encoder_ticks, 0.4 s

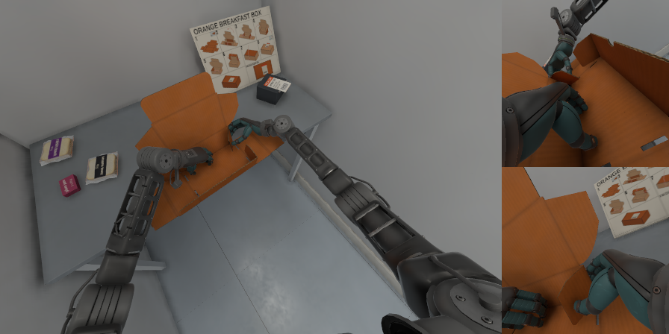R joints 37 25 -26 64 92 -47 6, 691 -149 848, -3 88 -47, 100 4 1, 45, tips 15 17 124, 21 77 125, 4 76 125, -12 77 122. L joints 44 12 -41 76 51 -69 -40, 622 8 818, 17 4 -98, -30 95 -1, 54, tips 14 -12 125, 21 -81 125, 4 -82 125, -13 -83 122. Torso joints 288. Base. Camera 222 -27 1435, 45 -20 -87, -41 -91 0
2464,2334,1756,2779,3098,1510,2118,45,15,17,124,21,77,125,4,76,125,-12,77,122,2549,2182,1583,2918,2632,1262,1587,54,14,-12,125,21,-81,125,4,-82,125,-13,-83,122,288,0,0,2048

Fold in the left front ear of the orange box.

2472,2347,1766,2772,3093,1514,2099,46,15,17,124,21,77,125,4,77,125,-12,77,122,2540,2184,1576,2912,2628,1263,1581,59,13,-9,125,24,-84,126,4,-82,125,-12,-82,122,287,0,0,2048
